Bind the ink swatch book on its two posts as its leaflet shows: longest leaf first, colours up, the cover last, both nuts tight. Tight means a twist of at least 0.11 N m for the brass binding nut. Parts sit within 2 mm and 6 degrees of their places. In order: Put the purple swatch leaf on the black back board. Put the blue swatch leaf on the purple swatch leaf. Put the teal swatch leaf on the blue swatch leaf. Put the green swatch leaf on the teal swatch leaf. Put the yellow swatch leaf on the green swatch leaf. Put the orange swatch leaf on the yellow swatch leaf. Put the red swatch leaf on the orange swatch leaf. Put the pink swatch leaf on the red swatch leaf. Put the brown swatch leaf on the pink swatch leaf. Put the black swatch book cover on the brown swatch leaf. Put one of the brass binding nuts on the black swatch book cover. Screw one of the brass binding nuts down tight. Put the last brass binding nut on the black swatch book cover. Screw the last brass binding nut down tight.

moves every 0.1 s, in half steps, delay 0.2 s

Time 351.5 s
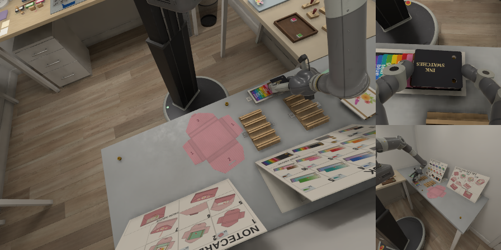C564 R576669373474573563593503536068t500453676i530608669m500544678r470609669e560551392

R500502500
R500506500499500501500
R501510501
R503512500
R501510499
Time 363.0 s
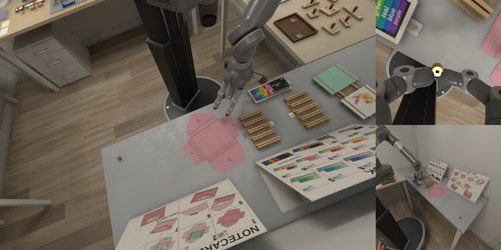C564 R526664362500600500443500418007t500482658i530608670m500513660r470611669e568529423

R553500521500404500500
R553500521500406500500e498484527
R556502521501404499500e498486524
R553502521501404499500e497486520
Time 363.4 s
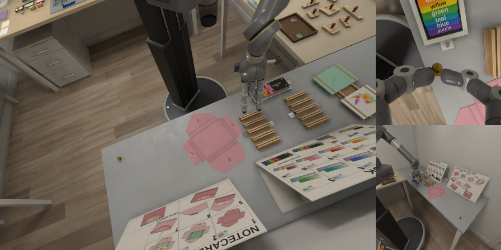C564 R538663366500600500514500401007t500482658i530608670m500513660r470613667e568525430

R552500519500404500500
R553500521500404500500
R553500521500406500500
R553502521500406500500e496486513
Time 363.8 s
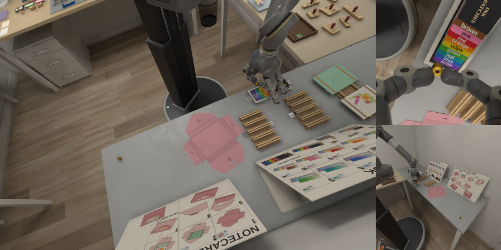C564 R550664371500600500578500437007t500482658i530608670m500513660r470613667e567521435

R555500519500404500500e496490510
R553500521500404500500e494486506
R553500521499404499500e493484501
R552500519499406499500e493484498
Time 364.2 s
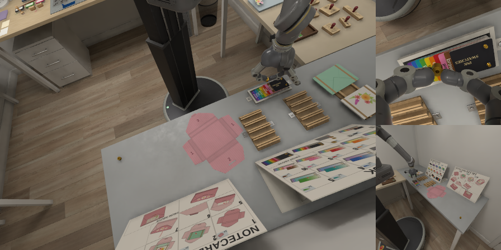C564 R562664375499600500600501506007t500482658i530608670m500513660r470613667e566518437

R549500519500408500500e494488494
R548502518500412500500e495490489
R538506513501426499500
R523510509501442499500e491486462
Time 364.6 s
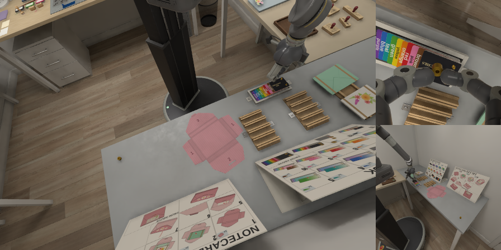C564 R575664380500600500564501577007t500482658i530608670m500513660r470613667e564514436

R510512504500460500500e488484453
R503510500500476500500e488488456
R501506499499488499500
R500502500
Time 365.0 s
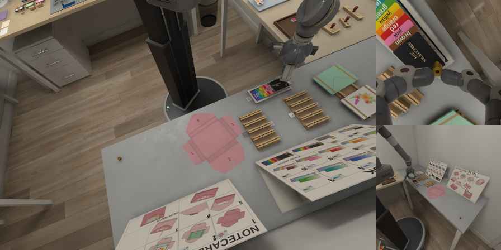C564 R579666382500600500530500595007t500483658i530608670m500513660r470613667e562512430

hold
hold
R501508499503500500500
R503516500e502510479
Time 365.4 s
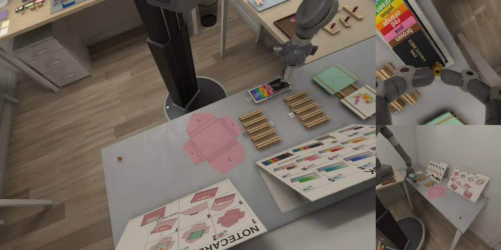C564 R579667382500600499525501597007t500483658i530608670m500513660r470613667e562511427

R503518500e500508477
R501512499e499504479
R500510500e497504480
R500510500e497504483
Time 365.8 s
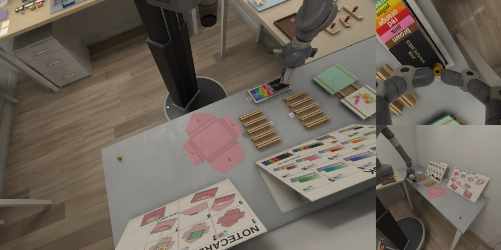C564 R580670382500600500525500597007t500483658i530608670m500513660r470613667e562513424

Re499502490
hold
hold
hold
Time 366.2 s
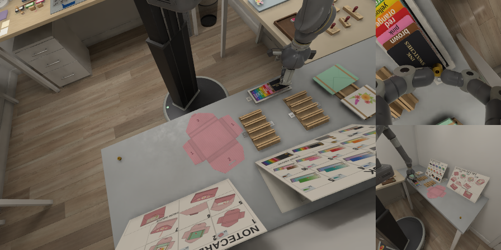C564 R580671382500600500525500597007t500482658i530608670m500513660r470613667e561513420

R500500500501518501500e499500496
R500500500501544501500
R500500500500574500500
R499500499500600500500
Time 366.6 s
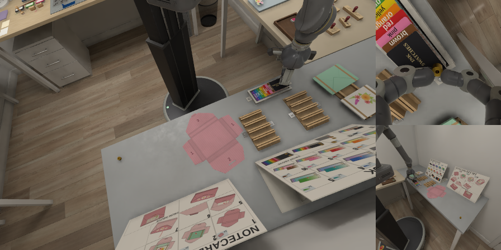C564 R580671382500600501535499594007t500482658i530608670m500513660r470613667e561513420

R500500497501612501500e522528554
R500502497500614503500
R500502497500614503500
R499500499499612501500
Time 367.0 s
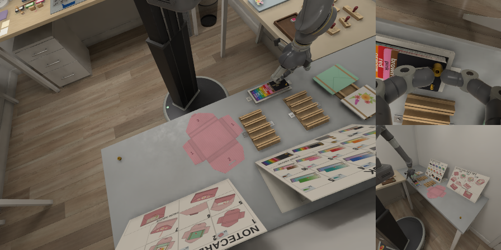C564 R580672381500600502590500543007t500482658i530608670m500513660r470613667e564517428

R497500497499610501500e512530547
R497500497500608500500
R497500500500606500500e509532538
R497500500501602501500
